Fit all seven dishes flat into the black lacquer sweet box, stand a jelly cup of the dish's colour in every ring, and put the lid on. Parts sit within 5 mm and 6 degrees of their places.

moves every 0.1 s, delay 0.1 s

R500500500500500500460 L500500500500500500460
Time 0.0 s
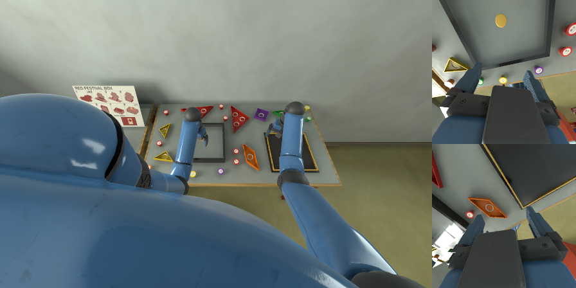C561 R586678360500600500591500459094e568629283 L473685358500600500591500459094e459652284

R501501499500504500460 L497501503501500500460
R504503499500509500460 L492502509502501500460
R508505498500518500500 L484504517502502500460
R511507497500529500460 L475506526501502500460
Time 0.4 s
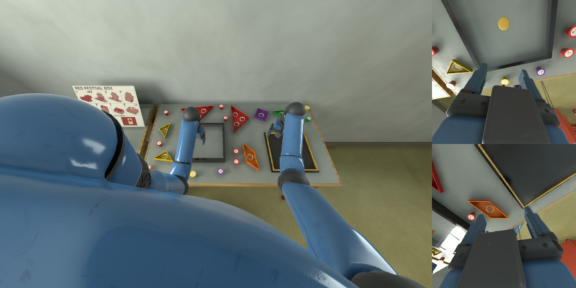C561 R587680360500600500587500450079e568629283 L471686361500600502591501458065e459651284

R514510496500537500460 L468508533500503500464
R516513496500542500464 L464510537500504500500
R517514496500544500500 L462512539500504500500
R517515495500544500500 L461513540500504501500
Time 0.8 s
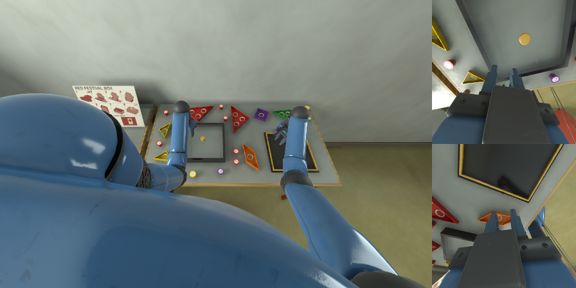C561 R593684358500600500545500411022e571630282 L456690376501600502589500454024e457649295

R518515495500545500500 L461513540500504501500
R518517495500545500500 L461514539500504501500
R518517495500545499500 L465514536500503500500
R517517495500545499500 L471514529500502500500
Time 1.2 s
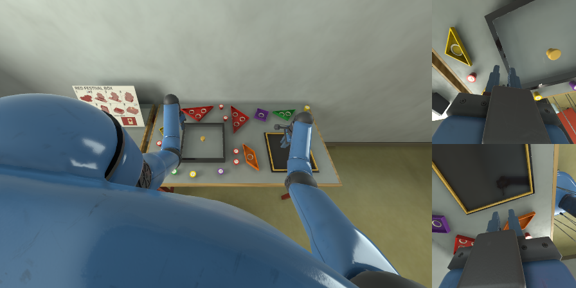C561 R601692356500600500478500402022e575629281 L439696393500600501586500448022e451642311

R516517496501541500500 L480513520500502501500
R513516497501534500500 L490510510
R509514497500523500500 L497506504
R506512498500512500500 L499502501500500500500
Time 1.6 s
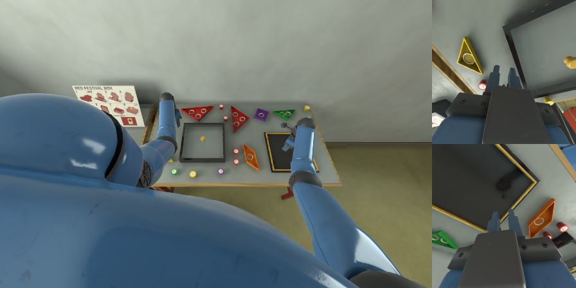C561 R608699355500600500429500430022e578628281 L432702400500600500585500447022e446634322

R502507499500505500500 L500500500
R500502500
hold
hold
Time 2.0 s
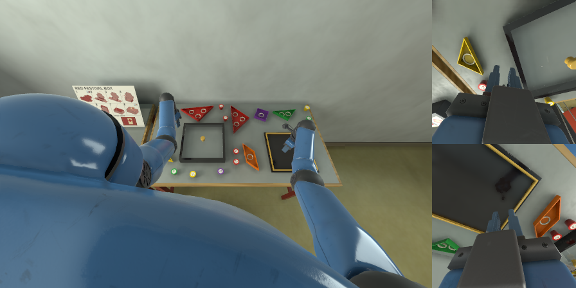C561 R609702354500600500424500435022e579627282 L432702401500600500585500447022e446634323

hold
B502499502
B506497507
R500500500 B511494511
B514492515
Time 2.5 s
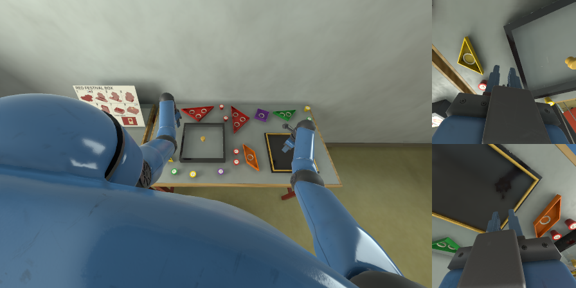C561 R609702355500600500424500435022e579627283 L432702401500600500585500447022e447634323

B518491519
B521490523
B524488526
B526486528
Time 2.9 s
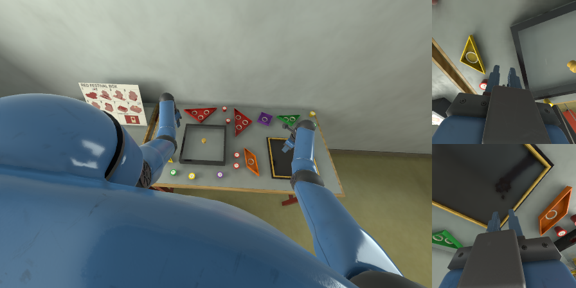C561 R609702355500600500424500435022e579627282 L432702401500600500585500447022e446634323

B529485531
B531485533
B532485534
B532484534
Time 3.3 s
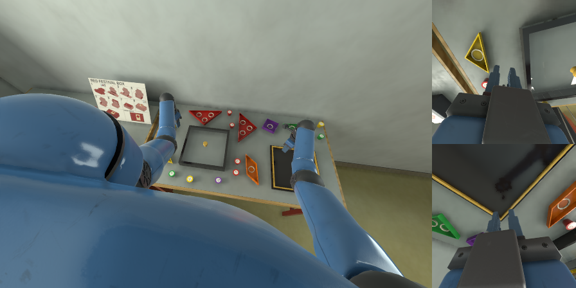C561 R609702355500600500424500435022e579627283 L432702401500600500585500447022e446634323

B532484535
B532484535
B531484534
B530485532
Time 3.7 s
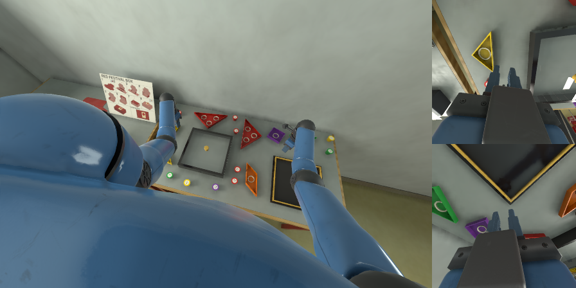C561 R609702354500600500424500435022e579627282 L432702401500600500585500447022e446634322

B528486530
B526487528
B523488525
B520490522
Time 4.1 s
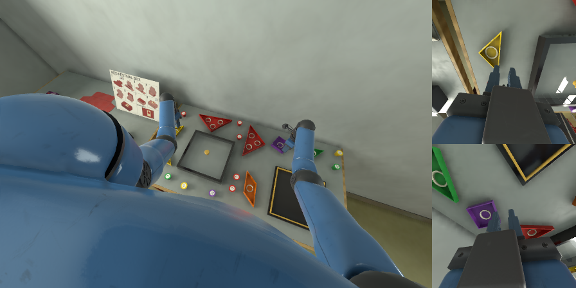C561 R608702354500600500424499435022e578627282 L432702401500600500585500447022e446634322

B517492518
B513493514
B509495510
B505497506
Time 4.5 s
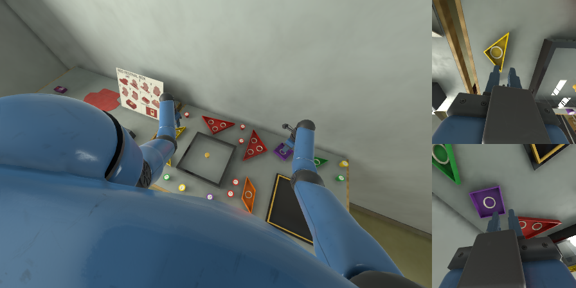C561 R608702354500600500424499435022e579627282 L432702400500600500585500447022e446634322

hold
hold
hold
R500503500e500504500 L500503500e500504500
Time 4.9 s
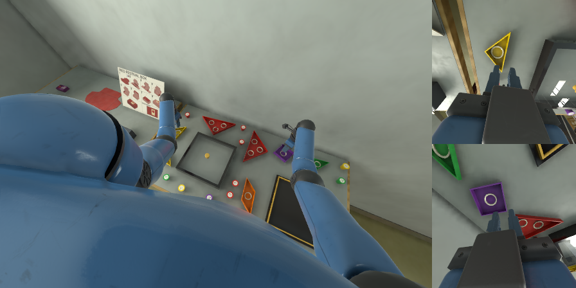C561 R608702354500600500424500435022e579627282 L432702401500600500585500447022e446634322

R500511500e500511500 L500511500e500511500
R500519500e500517500 L500519500e500517500
R500524500e500519501 L500524500e500519500
R500523501e501519502 L500523500e500520501
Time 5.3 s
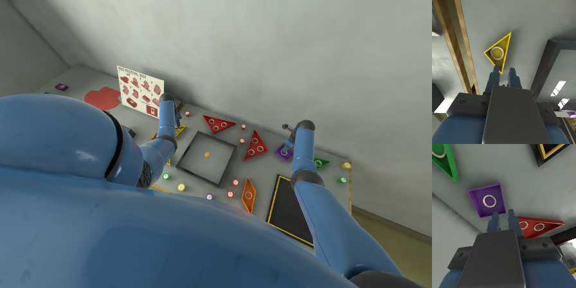C561 R609703354500600500424500435022e579627282 L432703401500600500585500447022e446634323

R500521500e500520501 L500521500e500520500
R500520499e500520500 L500519500e500520500
R500517499e500521499 L500517499e500520500
R500511500e499520498 L500511500e500519499
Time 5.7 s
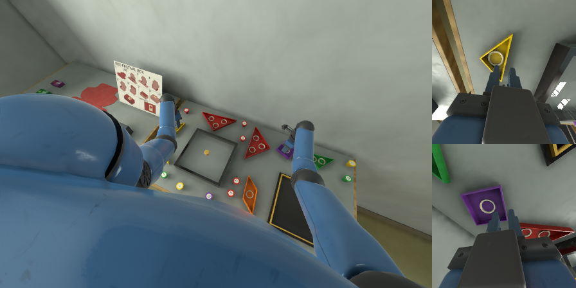C561 R609704354500600500424500435022e579626283 L432704401500600500585500447022e446633323

hold
hold
hold
hold
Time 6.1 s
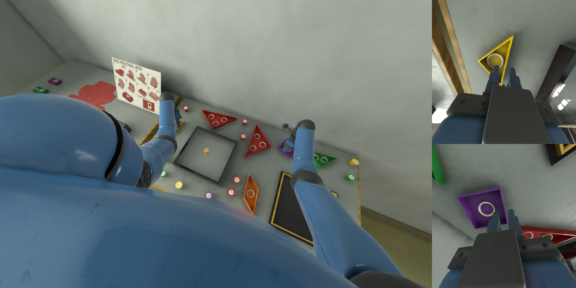C561 R609702354500600500424500435022e579627282 L432702401500600500585500447022e446634322

hold
hold
hold
hold
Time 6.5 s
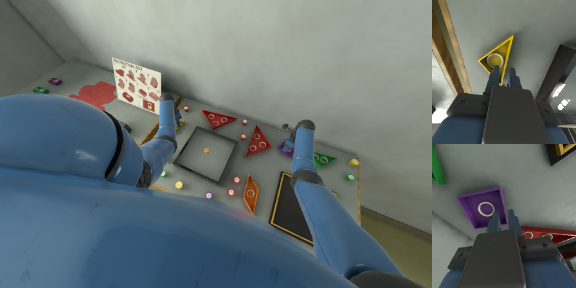C561 R609702354500600500424500435022e579627282 L432702401500600500585500447022e446634323

R501507498 L502507500
R502514496 L504514500500501500500
R502516496500499500500 L503516500
R501514498 L502515500
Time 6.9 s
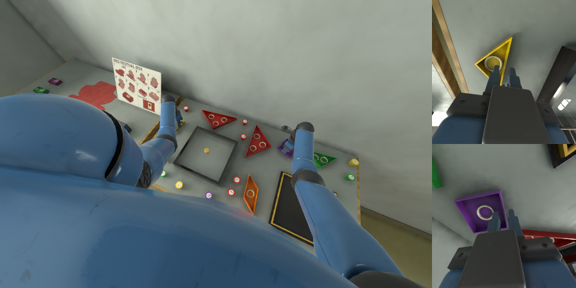C561 R609706354500600500424500435022e579627283 L433706401500600500584500446022e446633323

R500510499 L501511500
R500506499500500500479 L500506500501500500479
hold
R500500500
